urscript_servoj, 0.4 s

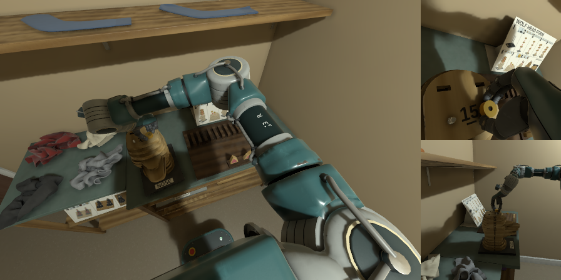R joints 94 5 -100 90 62 -100 121, 547 89 275, 0 0 -100, 81 -59 0, 24, tips 14 26 124, 24 64 125, 6 66 125, -10 41 57, -22 42 51. Torso joints 805. Base. Head -20 53. Camera 124 -24 717, 56 -21 -80, -34 -94 0
servoj([1.6365, 0.0855, -1.7461, 1.5721, 1.0811, -1.7414, 2.1059])
rq_move(192)
set_thumb([0.014, 0.026, 0.124])
set_index([0.024, 0.064, 0.125])
set_middle([0.006, 0.066, 0.125])
set_ring([-0.010, 0.041, 0.057])
set_little([-0.022, 0.042, 0.051])
set_torso([0.805])
set_base([0.000, 0.000, 0.0000])
set_head([-0.3511, 0.9303])

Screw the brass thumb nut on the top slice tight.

servoj([1.6595, 0.3373, -1.7728, 1.7966, 0.9695, -1.2155, 1.3972])
rq_move(179)
set_thumb([0.014, 0.024, 0.124])
set_index([0.024, 0.067, 0.125])
set_middle([0.006, 0.067, 0.124])
set_little([-0.021, 0.042, 0.051])
set_head([-0.3496, 0.9289])
